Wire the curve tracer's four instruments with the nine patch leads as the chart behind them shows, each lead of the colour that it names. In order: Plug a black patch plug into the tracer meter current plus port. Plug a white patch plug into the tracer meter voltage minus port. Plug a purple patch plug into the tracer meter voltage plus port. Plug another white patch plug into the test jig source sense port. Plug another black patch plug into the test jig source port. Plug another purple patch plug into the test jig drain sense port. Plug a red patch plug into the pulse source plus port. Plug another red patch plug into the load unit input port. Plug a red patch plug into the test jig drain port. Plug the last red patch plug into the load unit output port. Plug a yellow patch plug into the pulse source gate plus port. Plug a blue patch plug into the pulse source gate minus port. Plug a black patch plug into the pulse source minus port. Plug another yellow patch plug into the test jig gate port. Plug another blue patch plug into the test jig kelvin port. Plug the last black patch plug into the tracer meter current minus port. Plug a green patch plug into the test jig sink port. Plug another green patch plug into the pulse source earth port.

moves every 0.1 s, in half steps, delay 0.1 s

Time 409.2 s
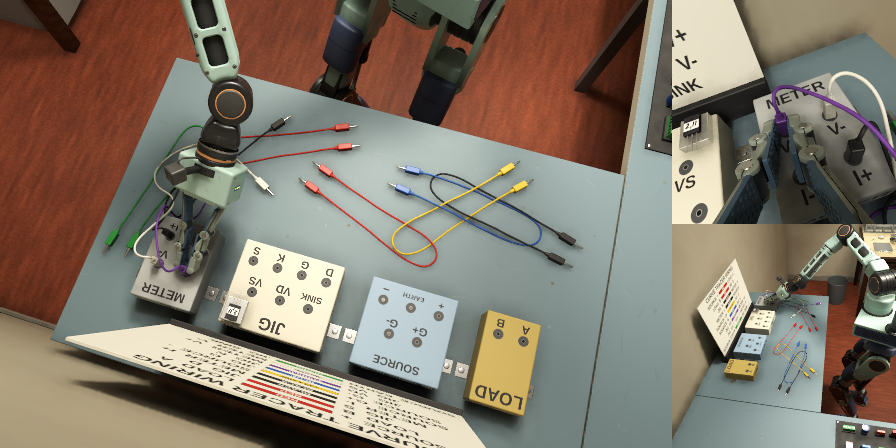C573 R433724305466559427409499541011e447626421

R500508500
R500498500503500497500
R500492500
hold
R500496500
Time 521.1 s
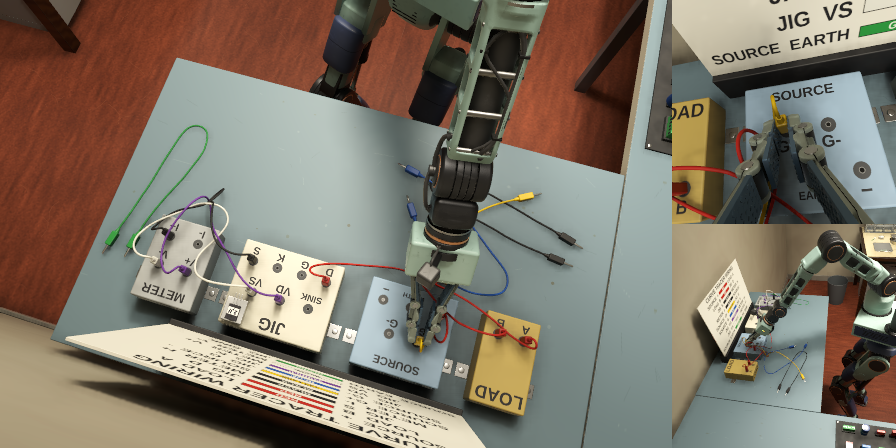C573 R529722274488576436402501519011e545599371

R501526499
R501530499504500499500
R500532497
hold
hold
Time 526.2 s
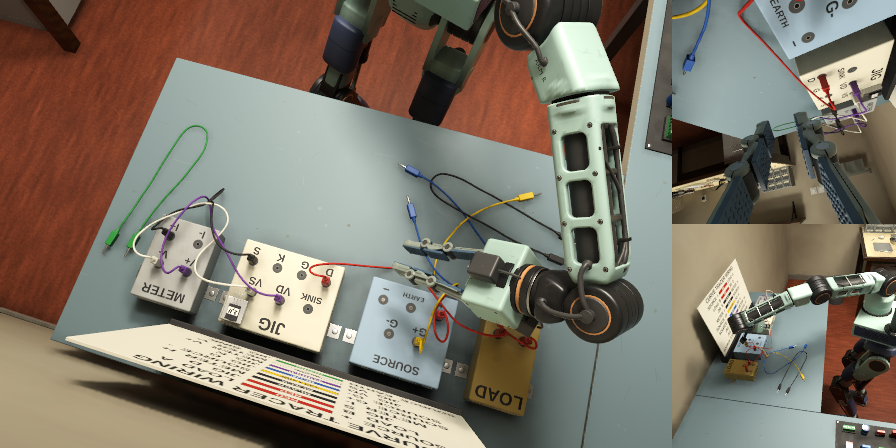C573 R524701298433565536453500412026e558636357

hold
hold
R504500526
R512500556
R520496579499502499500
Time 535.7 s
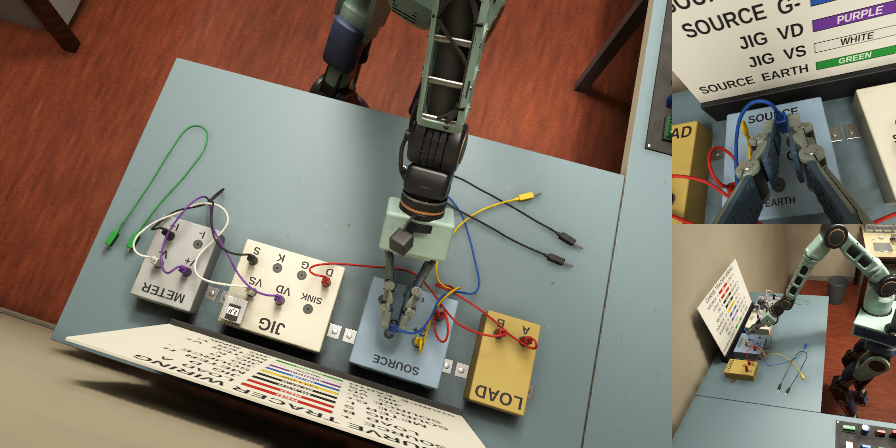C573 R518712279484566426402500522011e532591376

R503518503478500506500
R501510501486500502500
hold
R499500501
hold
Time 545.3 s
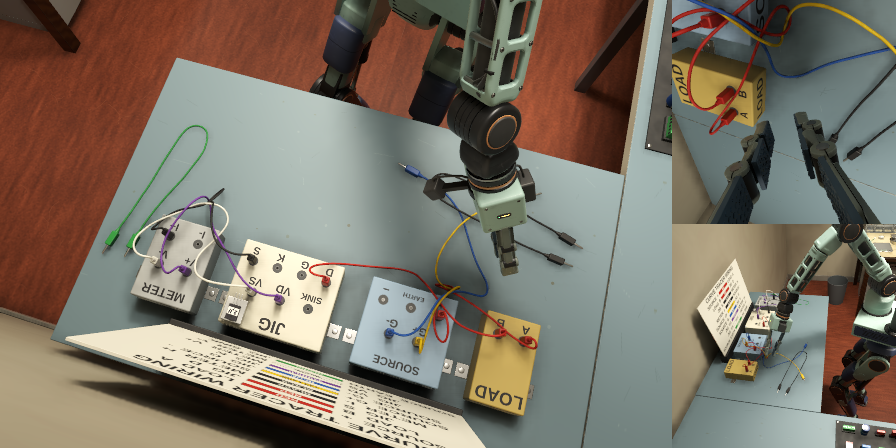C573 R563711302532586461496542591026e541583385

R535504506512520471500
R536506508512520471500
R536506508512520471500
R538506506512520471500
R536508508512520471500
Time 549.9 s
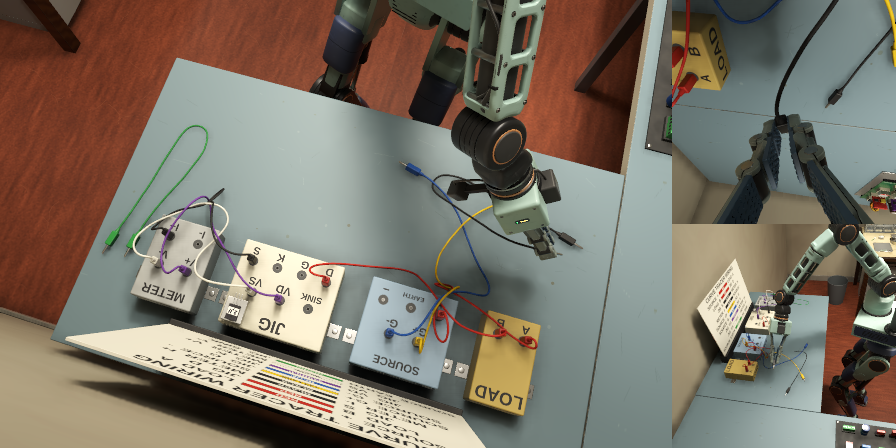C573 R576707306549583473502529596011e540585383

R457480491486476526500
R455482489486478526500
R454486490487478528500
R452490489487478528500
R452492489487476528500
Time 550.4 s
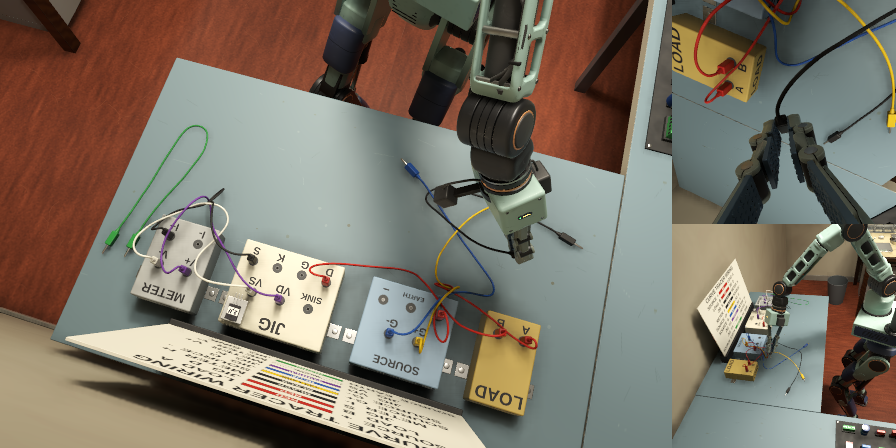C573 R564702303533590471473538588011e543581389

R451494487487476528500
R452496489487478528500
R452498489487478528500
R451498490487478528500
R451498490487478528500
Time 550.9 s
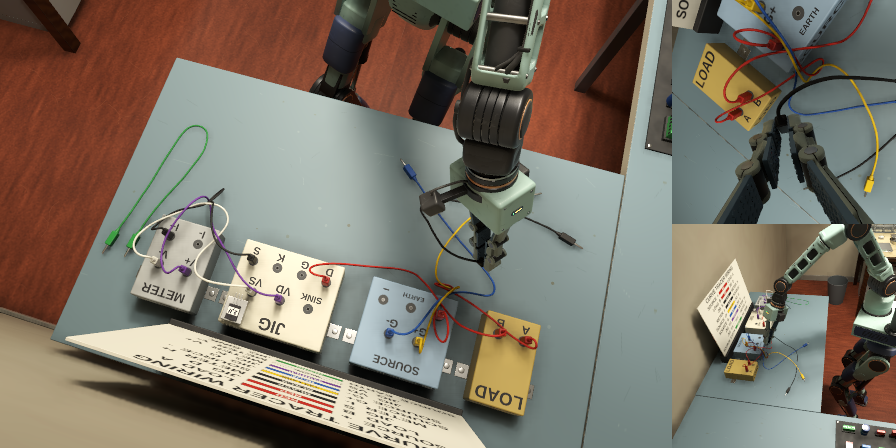C573 R551700300516592465445538575011e544580391

R452498489487476528500
R452498489489478526500
R450500489487478528500
R450502489487478528500
R452504489487478528500
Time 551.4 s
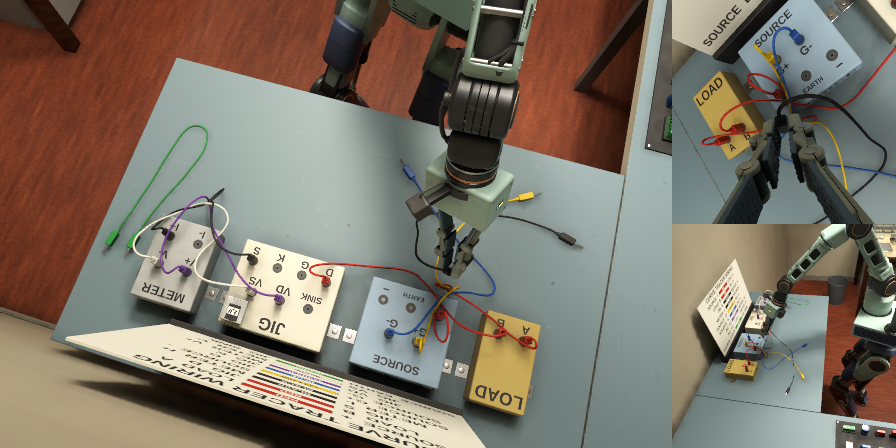C573 R538700297501590456422529556011e544579392

R452506489486478526500
R452508489486476526500
R452510489489476526500
R454516490489478526500
R457532491489480523500
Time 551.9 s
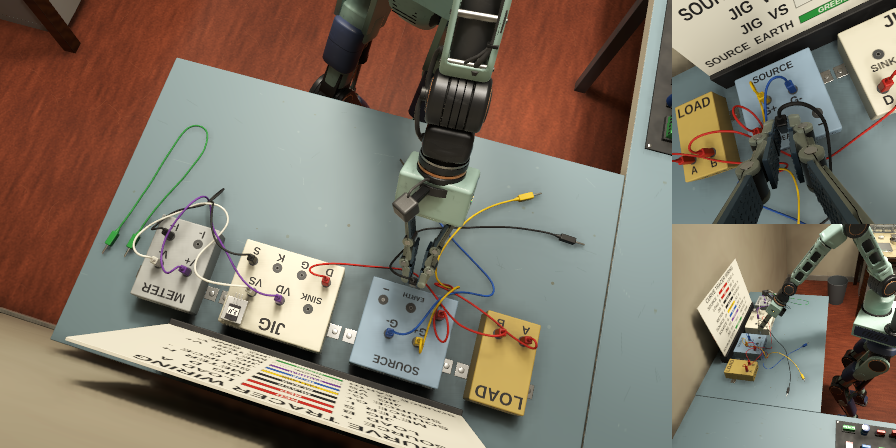C573 R524702294490582444407512534011e540579390

R459546491490484519500
R475550493494490511500
R492544500
R500526503499500501500
hold
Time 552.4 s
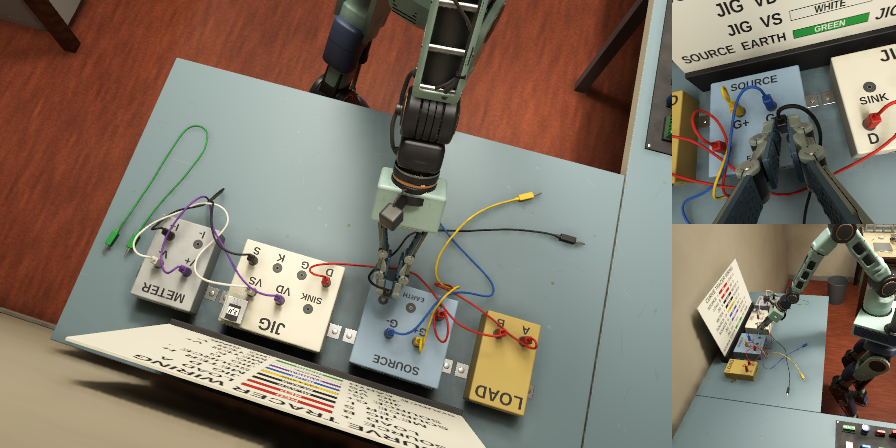C573 R516713292486576437403501522011e535586382

R500500500
hold
hold
hold
R499514499
R497528500501500501500
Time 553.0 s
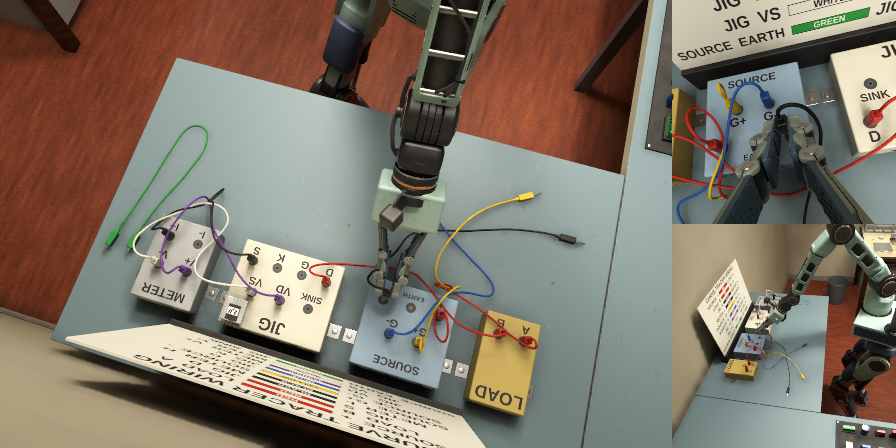C573 R516714292486576437403500522011e535586381

R497534500e491518478
R500530500
R500526500
R500524500
R500528500503500497500
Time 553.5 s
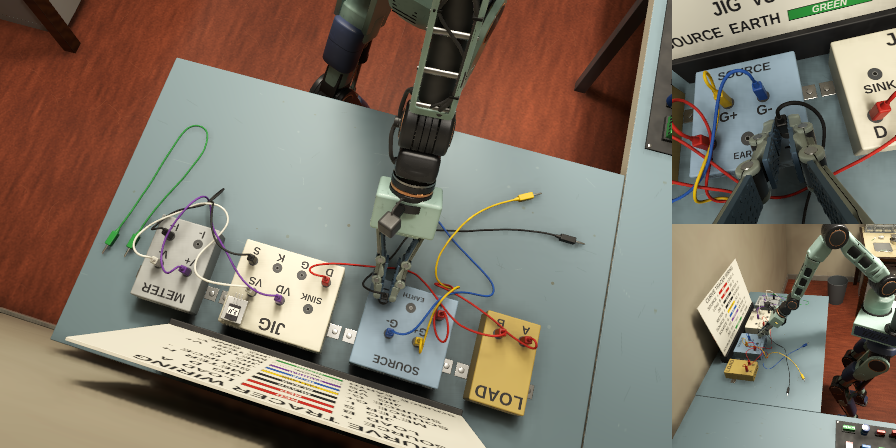C573 R516721292485576437403500523011e534591376

R500528500504500499500
R501534499
R500536497507500499500
R499532499
hold
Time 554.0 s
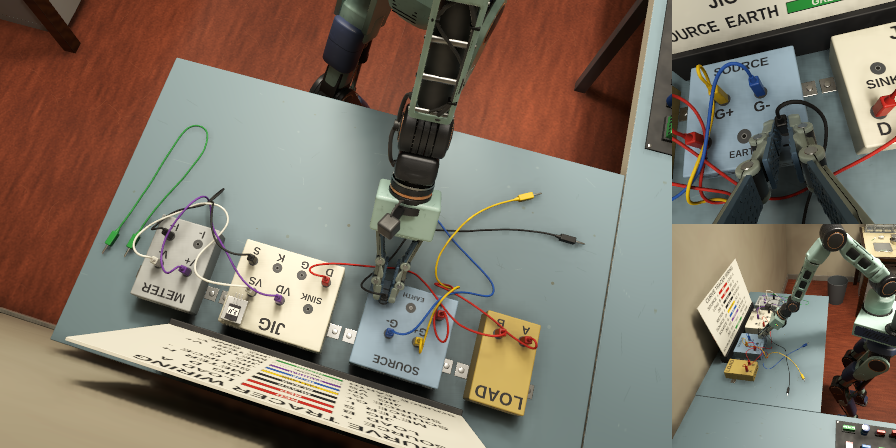C573 R516723292485576437403500523011e533593374

hold
R500518500504500499500
R500506500
R500498500
R500494500501500499500
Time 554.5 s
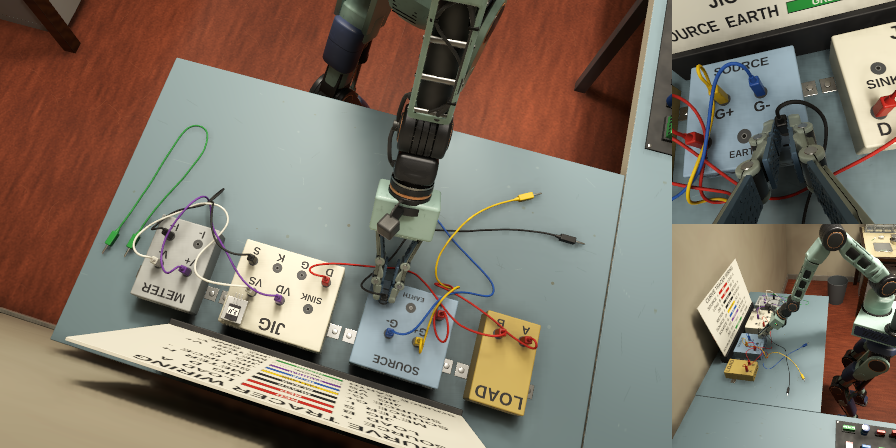C573 R516723291485576437403500523011e533593375

hold
hold
hold
R501496501500500500515
hold
R501496501
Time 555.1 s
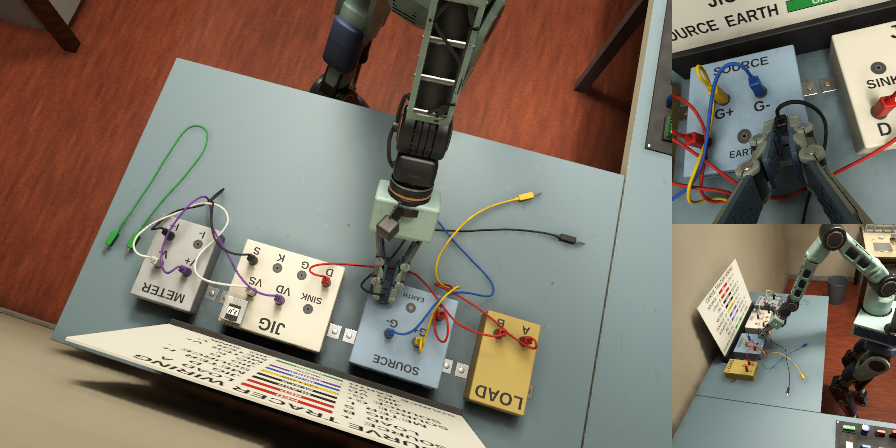C573 R516723291486577437403500522012e533592375

hold
hold
hold
R502488511
R508464530
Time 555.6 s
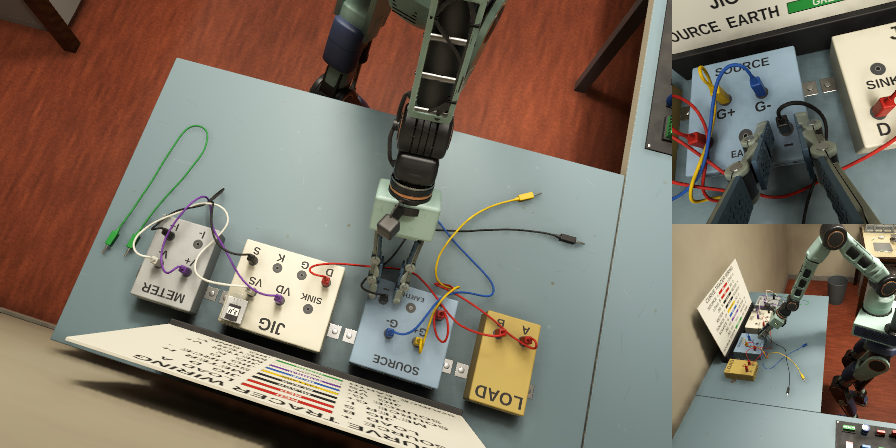C573 R516723292486577437403500522026e533592375

R517448546504504496500
R527450551513510488500
R532462544520516480500
R535474536523518477500
R535482530524518476500
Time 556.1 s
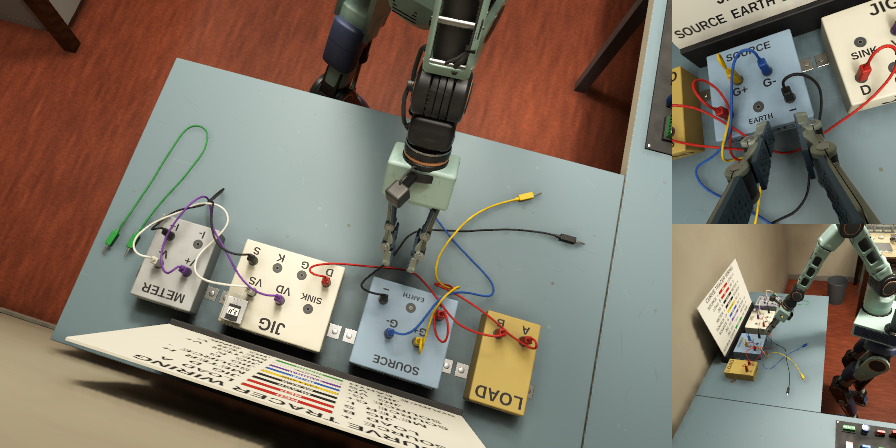C573 R522711303489584446405508531026e536581388

R538486528524518476500
R538492528524518476500
R541494525523516477500
R543496524524516476500
R543498524524518476500
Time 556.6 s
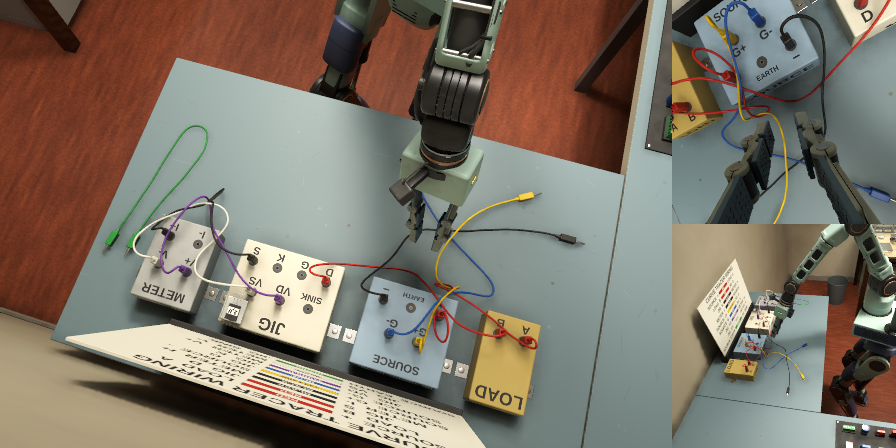C573 R533708311502594467415519548026e540578393

R544500522524518476500
R544502519523518477500
R544504519523518477500
R544506519524516476500
R544504519524516476500
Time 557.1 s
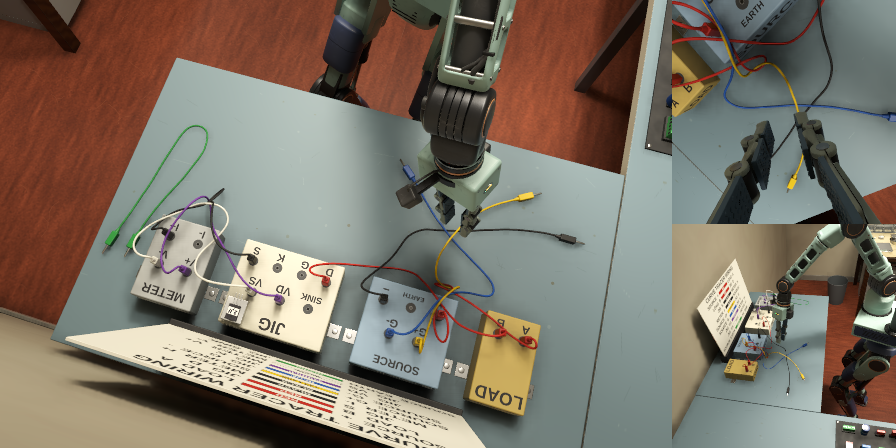C573 R545708317520597486429524567026e539580389

R546506518524518476500
R546506518523518477500
R544508519523518474500
R544508519523518474500
R543508521524518476500
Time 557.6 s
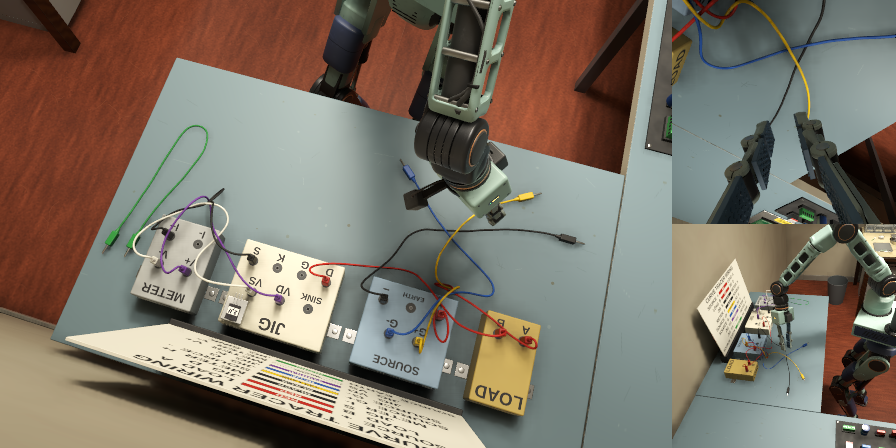C573 R557710322540591503447521582026e537585383

R544510519523516477500
R543512518521516476500
R541514519523518474500
R540516521524518476500
R541520522523518477500
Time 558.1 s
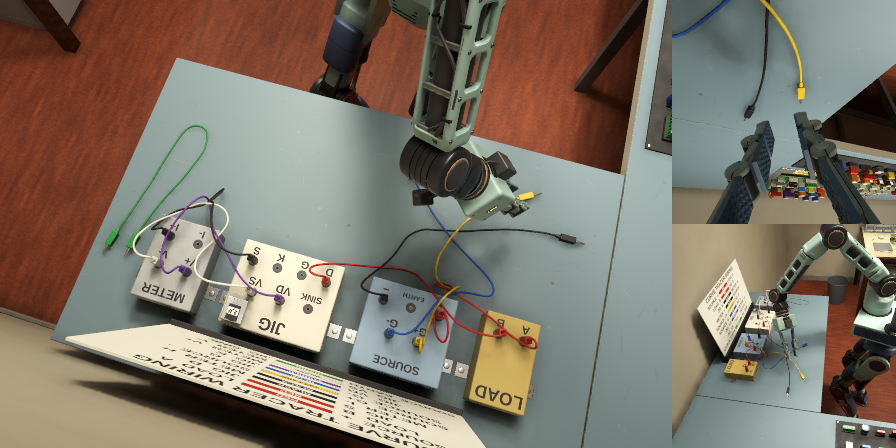C573 R569713327561578513465511593026e533591376

R544526522523518477500e490540468
R541532522518514481500
R540540523512508487500
R527534519505506493500
R511516509501502499500
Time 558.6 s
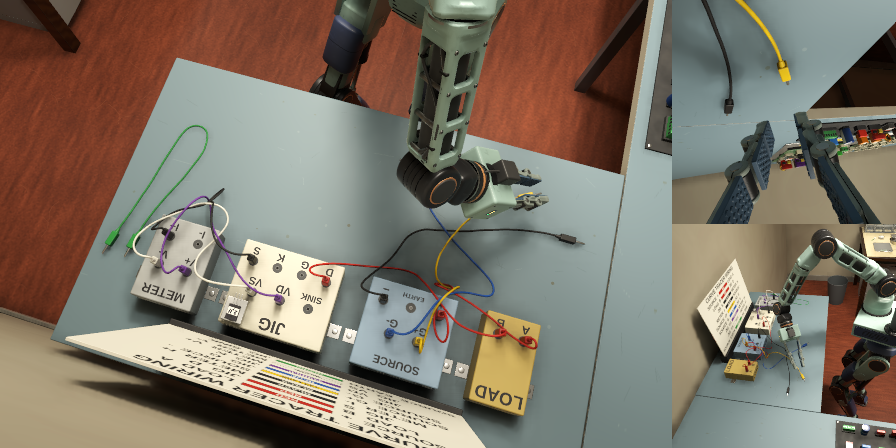C573 R580722333575564517478500598026e530601368

R503502503
hold
hold
R498522507
R495546512499498499500
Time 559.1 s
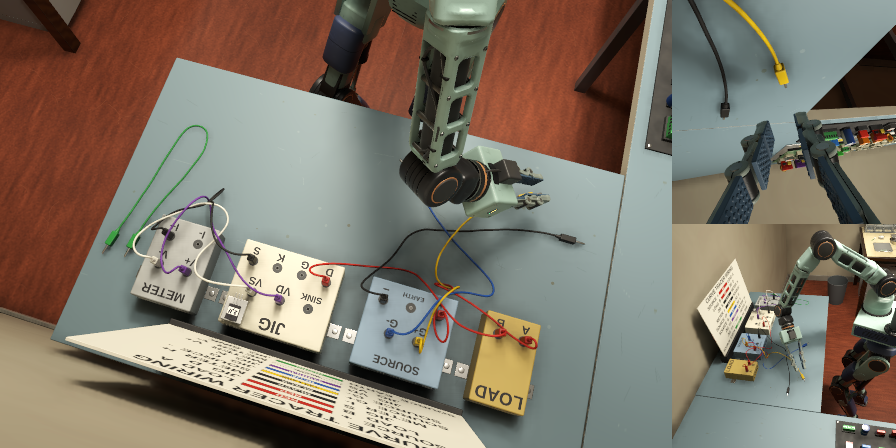C573 R581723334575564516478500598026e530603367

R495558512499496499500
R495554507
R500544503
R500532500
R500516500
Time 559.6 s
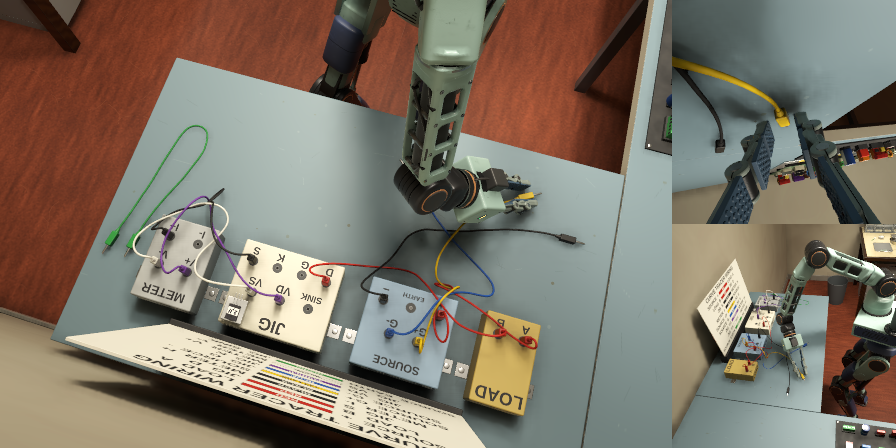C573 R580736336575564518476501597026e528612361

hold
hold
R500504500500500500490
R500504500500500500490
R500504500499500501490
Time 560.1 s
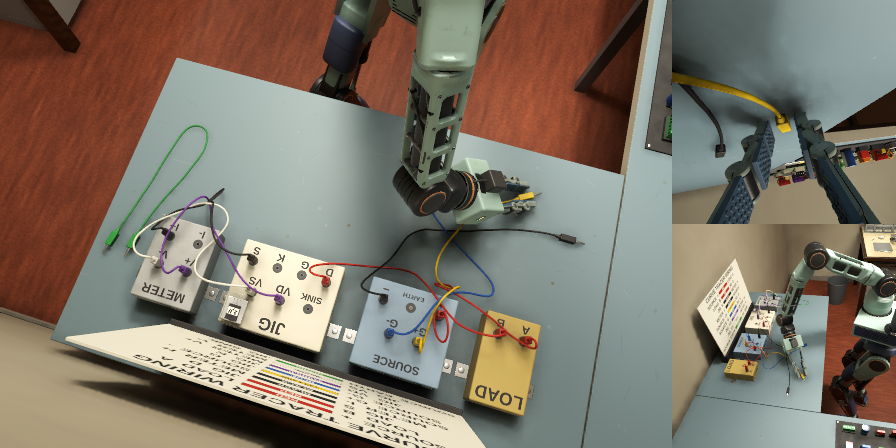C573 R580737336575563518476501597022e528614361

R500502500499500501483
hold
R500502497
hold
hold
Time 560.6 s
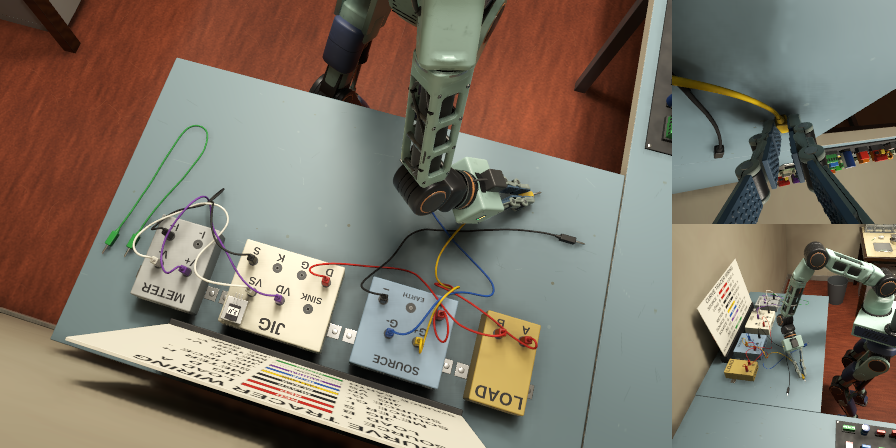C573 R580737337575564518476501597011e528614361

R496488496
R489462494
R482434495498498504500e510446529
R474414491494494508500e515426543
R467412487488490513500e518422553
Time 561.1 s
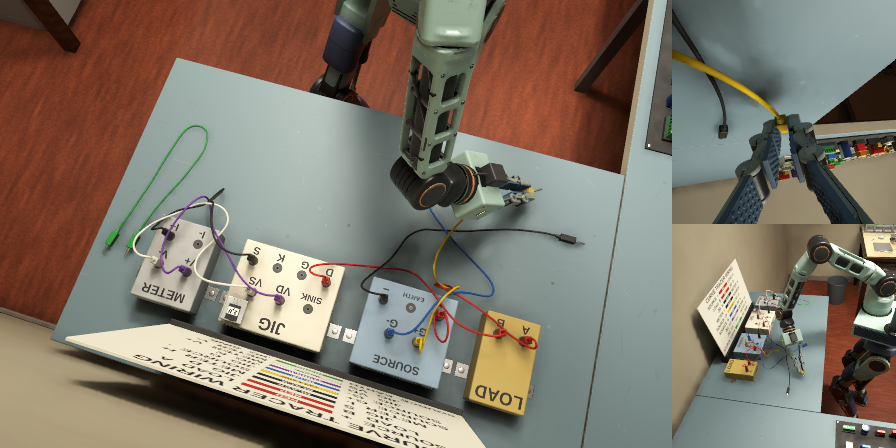C573 R577727335573566517476502597011e528607364

R461424487482486519500
R458436486480484523500
R453446483479484524500
R447454480479482524500
R440460478477482526500
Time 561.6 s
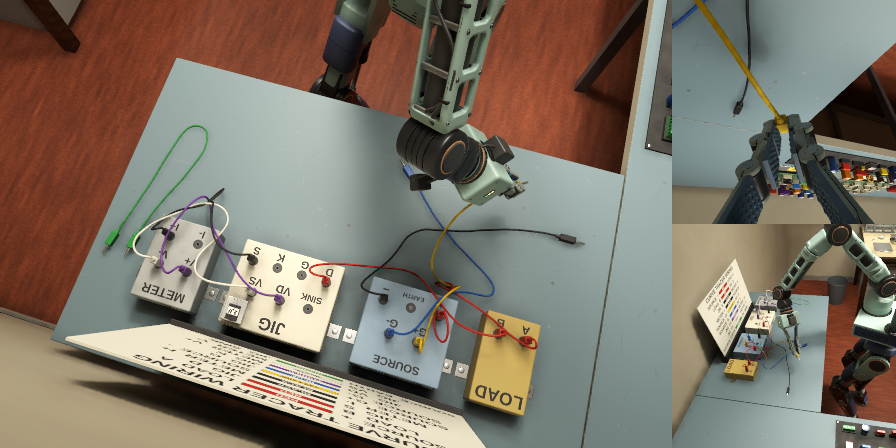C573 R565709332557581512462513591011e533588379

R436468477477484526500
R433476476479484524500
R433482476479484524500
R429488475477484526500
R428492476477484526500
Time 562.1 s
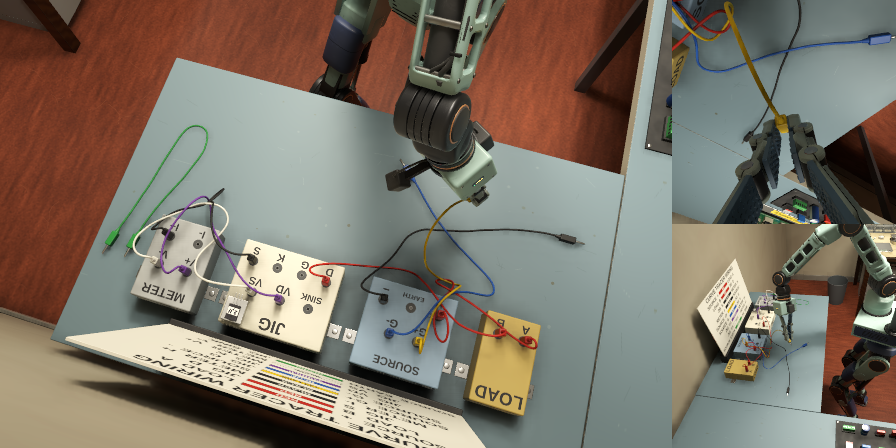C573 R548702325536593501444520580011e534580389

R426496475477484526500
R429498475477484526500
R431498476477486526500
R429498475477486526500
R428498476479484524500
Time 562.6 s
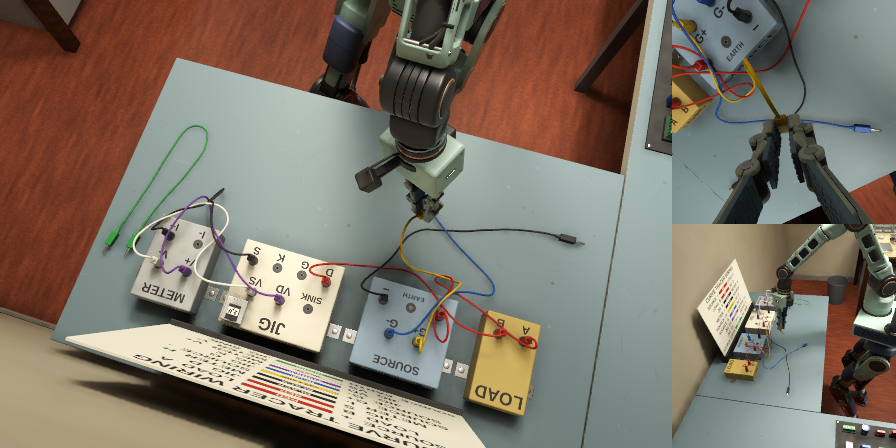C573 R528700318514598484429521567011e534576394

R426498475479484524500
R426498475477484526500
R429498475476484524500
R428498476476484524500
R429500475477484526500
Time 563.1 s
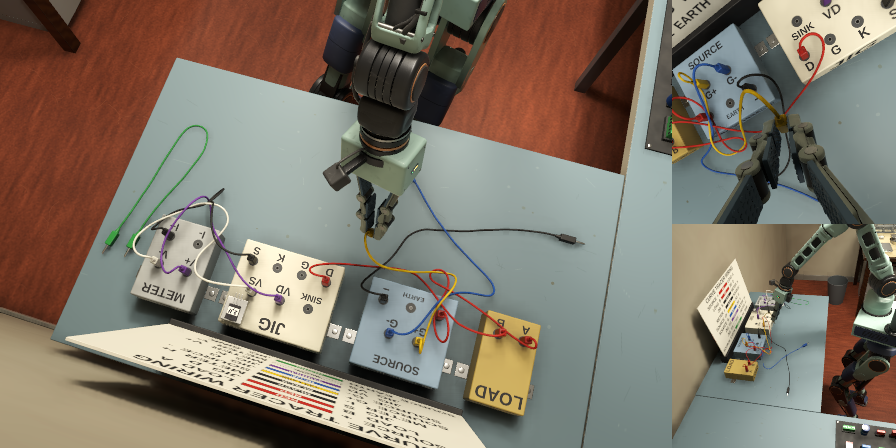C573 R508700311496593464415516550011e531575397

R429504475477484526500
R431510476477486523500
R428516476477486523500
R432526478479486521500
R443542478483488517500
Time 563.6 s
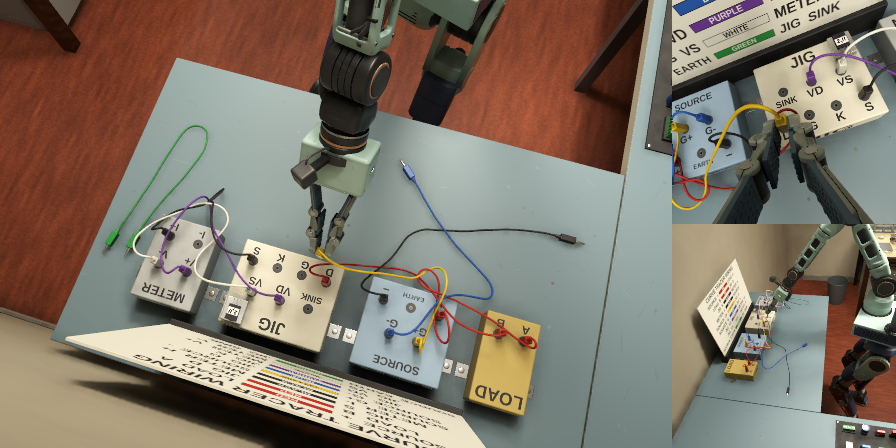C573 R489703305482581444407504535011e518576396

R463550485490494509500
R483550493
R497534500
R501516501
hold
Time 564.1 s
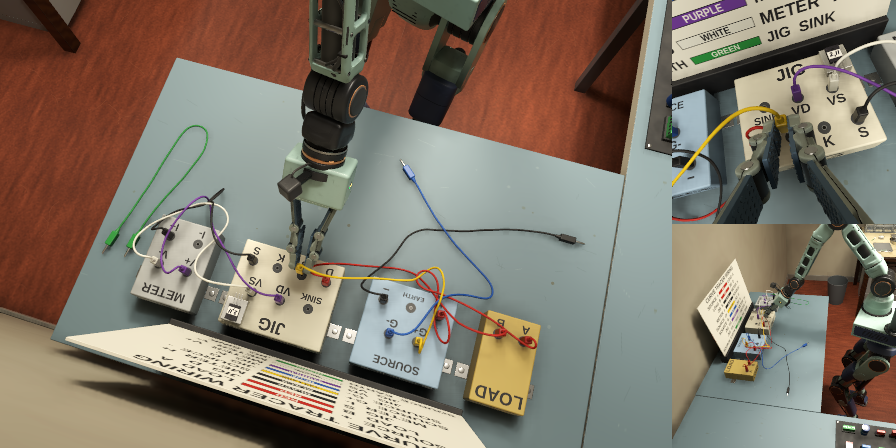C573 R482714302480576438405500531011e504585389

hold
hold
R497514500
R497528500
R497534500500498500500
R499530499
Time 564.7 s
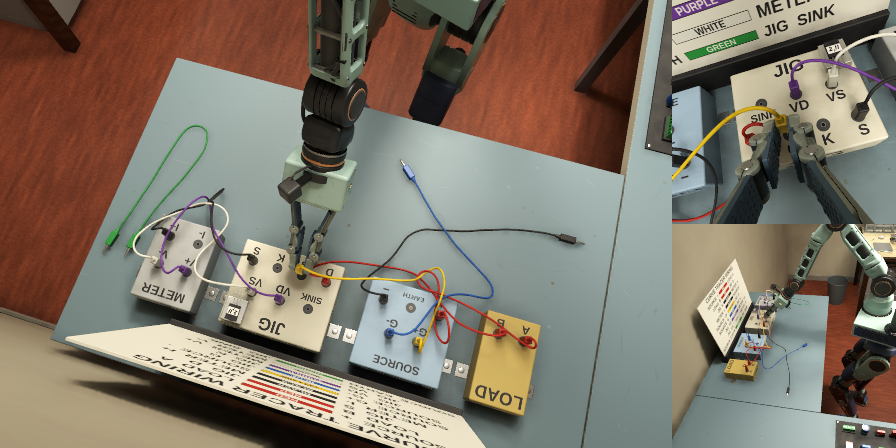C573 R482717302480576439405500531011e502587387

R500526500
R500524500
R500528500e485518486
R499530499504500499500e488520487
R499534499
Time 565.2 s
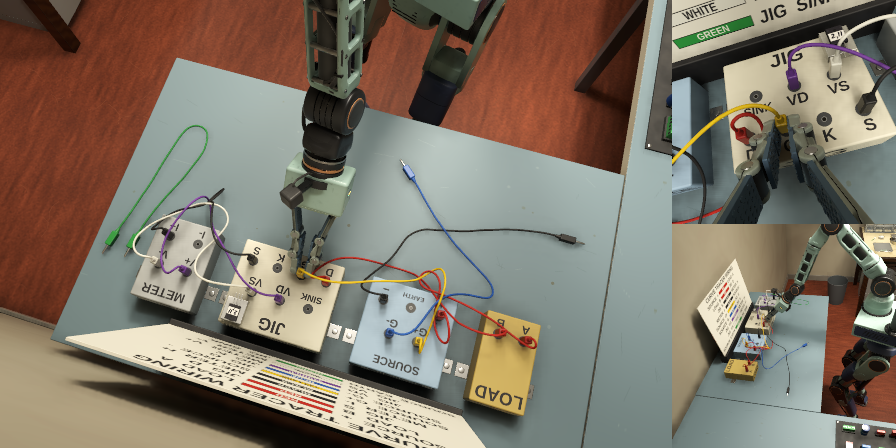C573 R482722302480576438405500531011e499591384

R499538499506500497500
hold
hold
R500518500
R500506500504500499500
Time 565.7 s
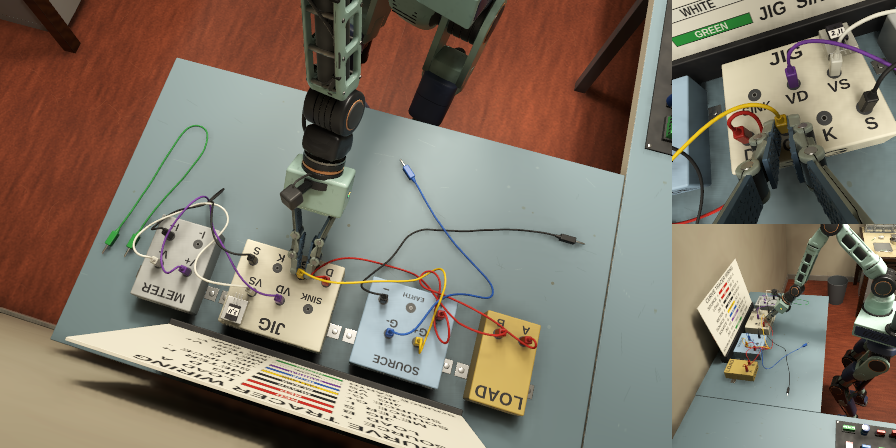C573 R481724302480576438405500530011e498593383

R500498500
R500494500500502500500
hold
hold
hold
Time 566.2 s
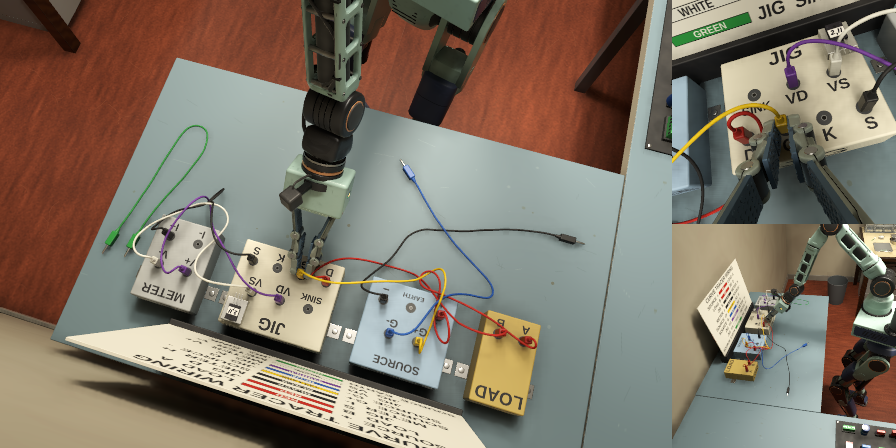C573 R481724302480576439405500531011e499592384

R500496500500500500515
hold
hold
hold
hold
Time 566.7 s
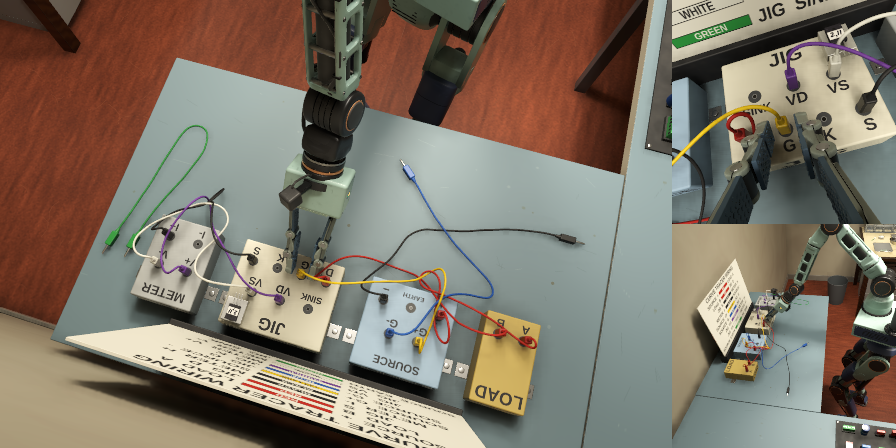C573 R481723302480576439405500531026e499591384

R501500501
R505486512
R512462532
R519448545507496502500
R524452551520490504500
R530464546531486505500
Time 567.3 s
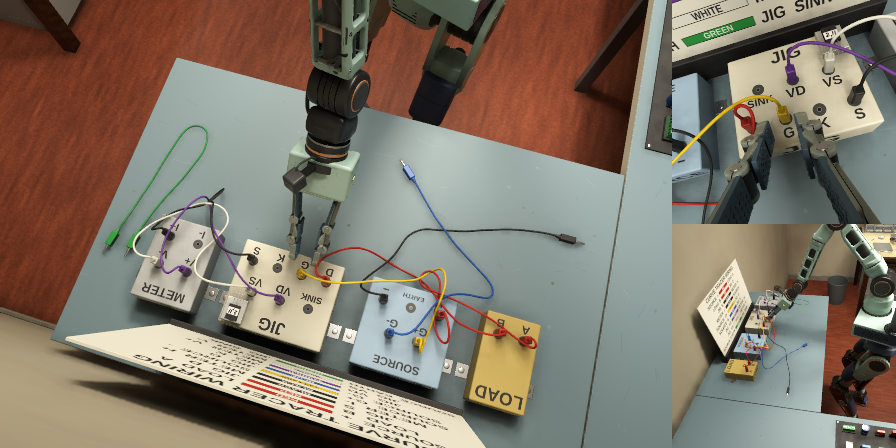C573 R484716308480577440405499530026e503585390

R532476539535484506500
R531482531535484506500
R532486530537484505500
R535488530537484505500
R535492530536484508500
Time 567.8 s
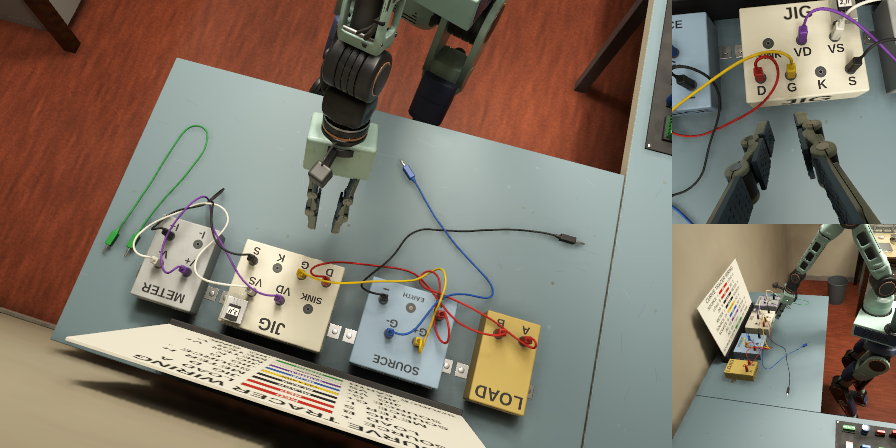C573 R492710319484591463402488514026e525577394

R537496529536484508500
R538498528535486506500
R538500528535484506500
R538502528535484506500
R540504526535484506500
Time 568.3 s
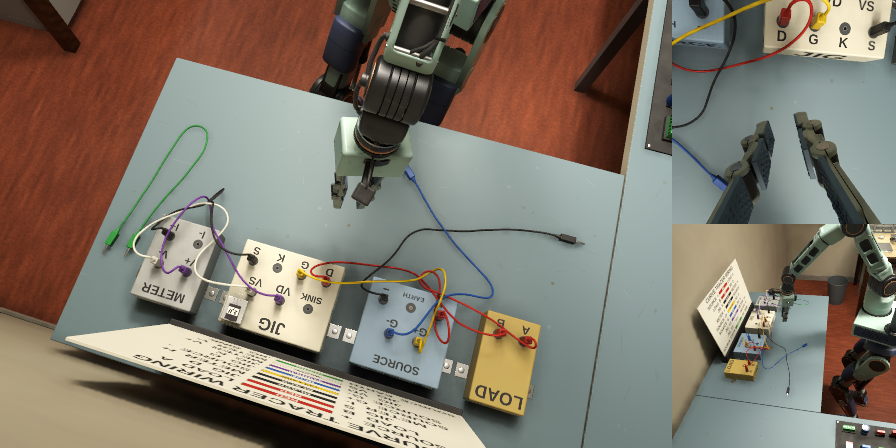C573 R502708327482598492402481494026e539579391

R540506526535484506500
R540508526537484505500
R540508526537486505500
R540508526535484506500
R540510526534484505500
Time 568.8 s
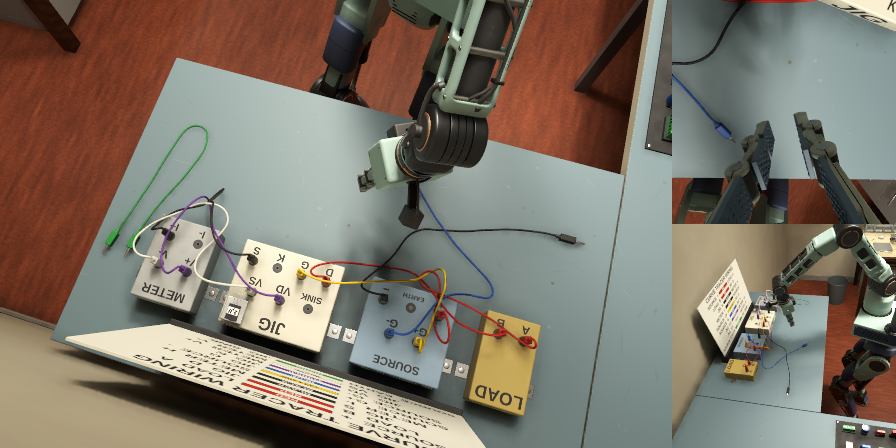C573 R513709334475595521405481473026e547586383

R538512525534484505500
R537514523537486505500
R537516526537486505500
R534516526534484505500
R535520527534484505500
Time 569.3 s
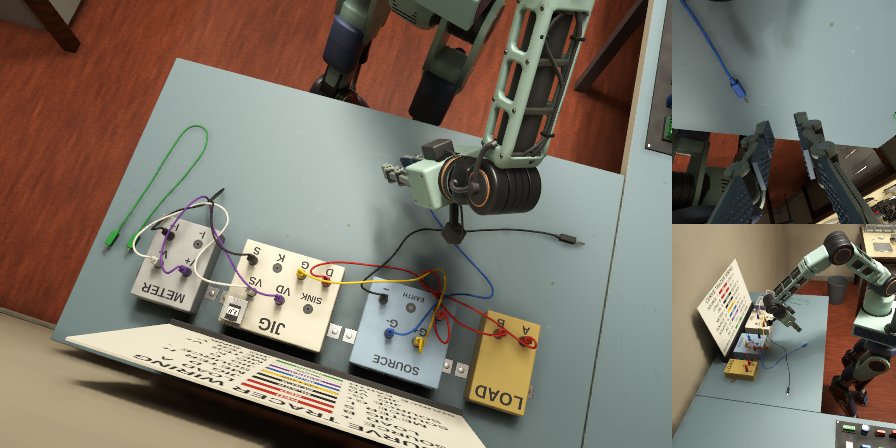C573 R523713341466582547412489455026e555598374

R534526526534484505500
R534534526528488504500
R535542527518492502500
R527534521510496502500
R512518511
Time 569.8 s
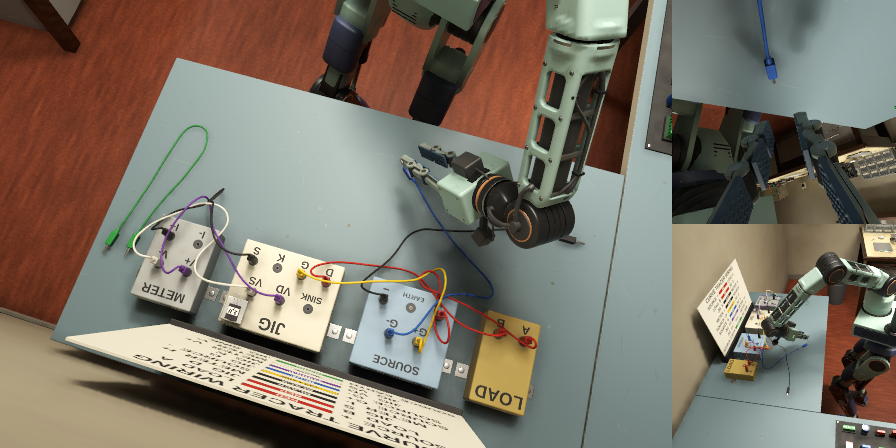C573 R533721348456566561418499442026e562613367

hold
hold
hold
R492522494500506497500
R484544488500514497500e484542474
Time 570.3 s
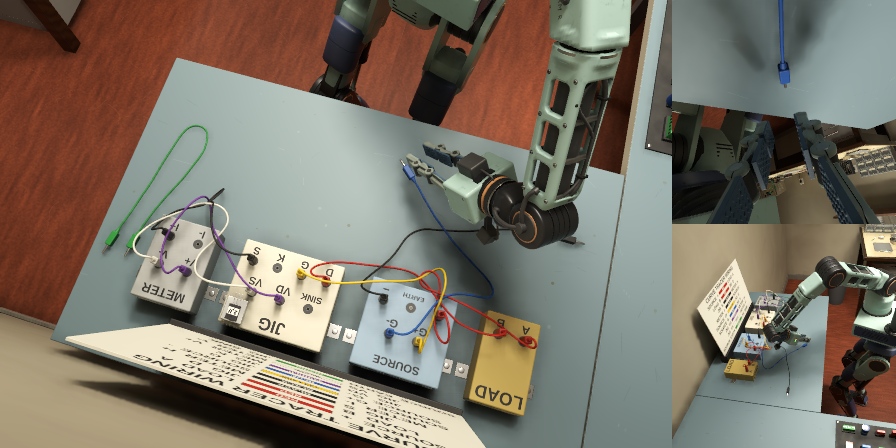C573 R535723349455564562419500442026e563615367

R482556486500516500500
R489554491500512500500
R496544498499506499500
R497532500
R500518500
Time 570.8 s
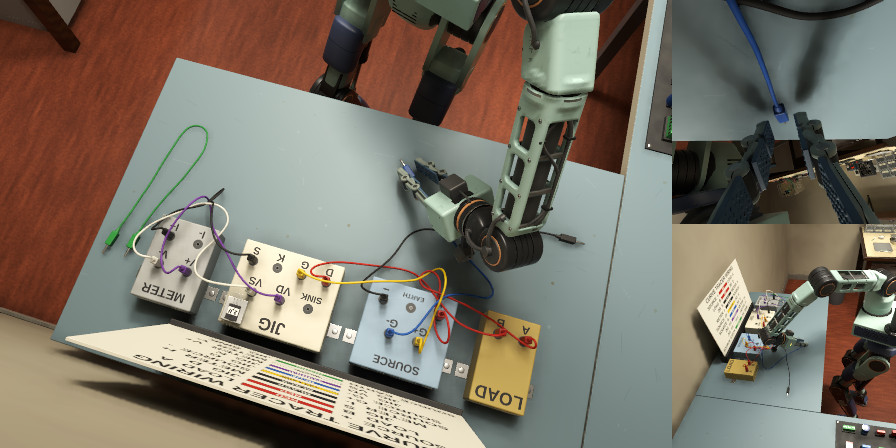C573 R531736347463564567413501451026e560627360

hold
hold
R500502500500500500474
hold
hold
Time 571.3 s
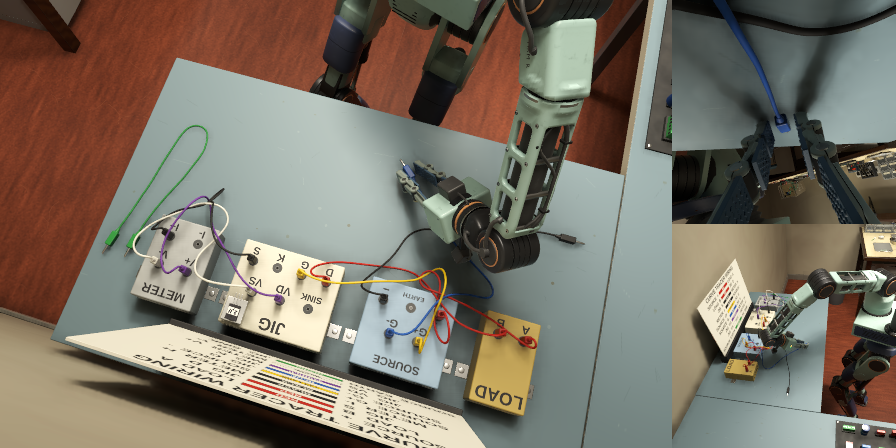C573 R531737347462564567413500451024e560629360

hold
hold
hold
R499488499
R495462497
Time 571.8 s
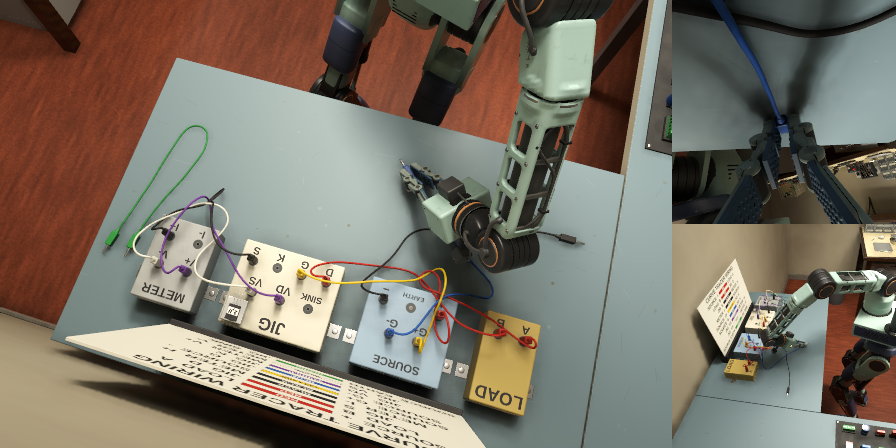C573 R531737347463565567413500451011e560629360

R488434492494502500500
R484416488485506498500
R481418485476510497500
R478432485470514497500
R476446482469516498500
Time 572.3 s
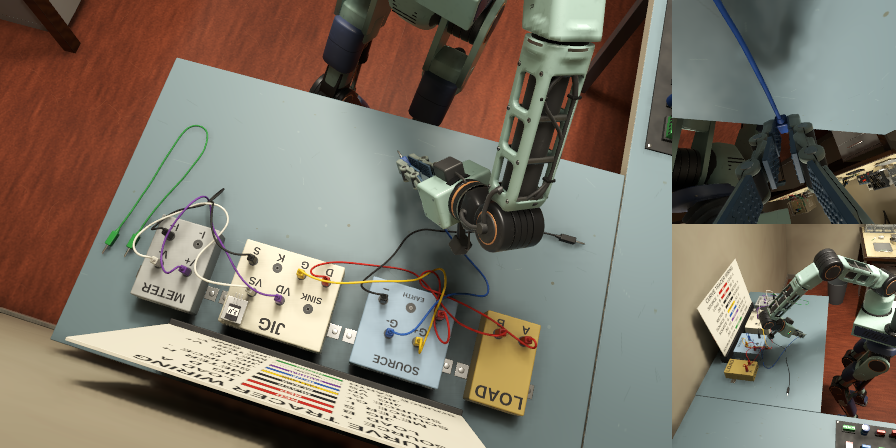C573 R528719344467574559410496456011e556611366

R471452480467514500500
R469456477466514498500e482434549
R466460474466514498500
R462466472466514498500
R458470471466514498500
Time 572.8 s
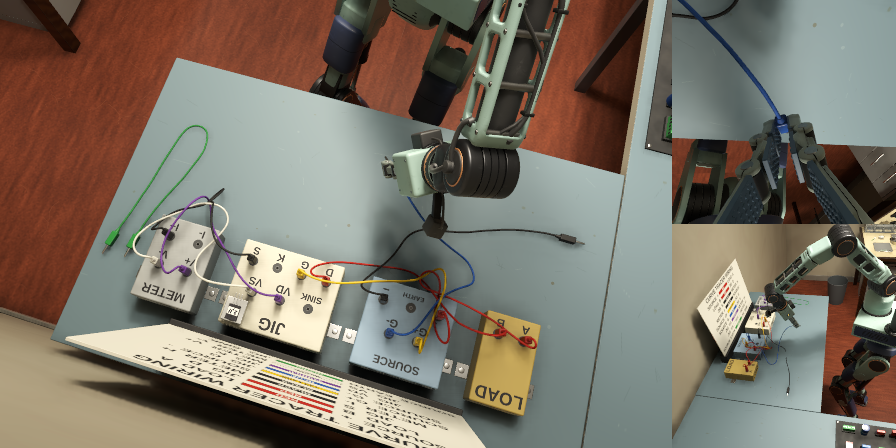C573 R519707338476590536405486472011e550592379

R455476468466514498500
R454480466466514498500
R452484468466514498500
R452488468465514497500
R451492466465514497500
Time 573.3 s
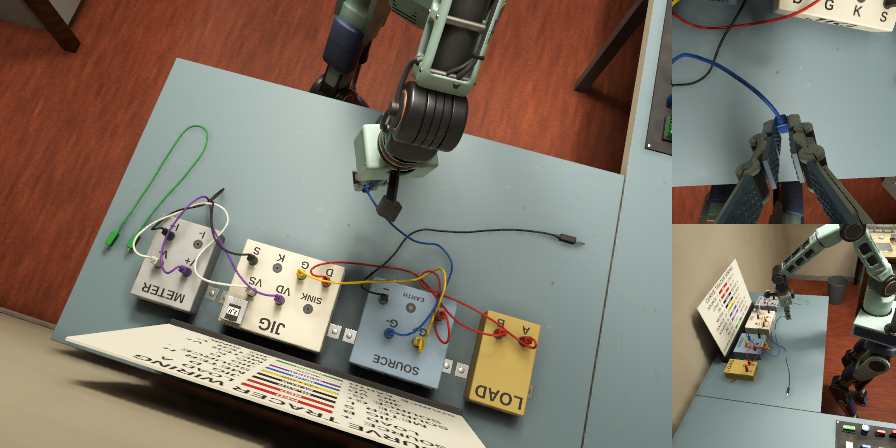C573 R507702329481598509402482490011e542581388

R450496465466514498500
R450496465466514498500
R451498466465514497500
R451500466465514497500
R451500466466514498500
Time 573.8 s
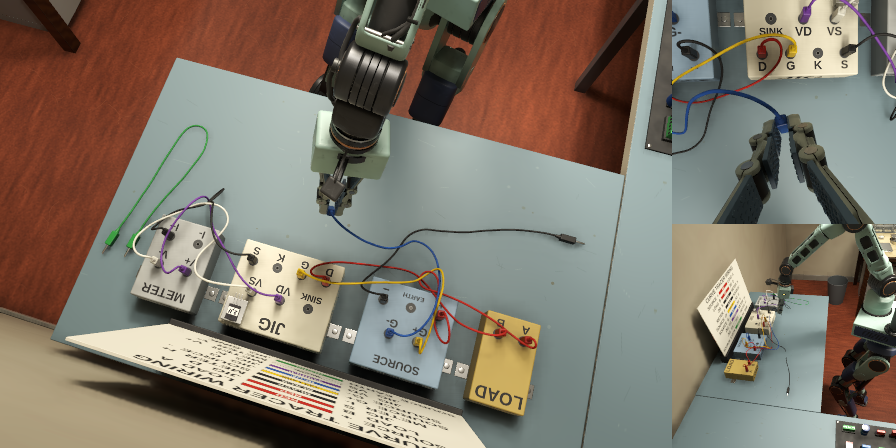C573 R493701320484597480402485509011e534577394

R450502465466514498500
R451506466465514497500
R454510469466514498500
R458512474469512498500
R462516475473510497500
